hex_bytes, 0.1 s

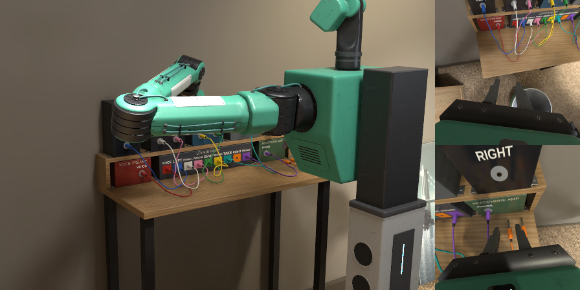R 307 548 2408, -40 77 50, 78 0 62, 34. L -107 344 1794, -12 89 45, 97 1 24, 34. Base. Camera 632, 0 22 97, 100 -1 0

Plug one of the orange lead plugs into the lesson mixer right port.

7FB80680B800800800B09800800800800800800AFB800800800
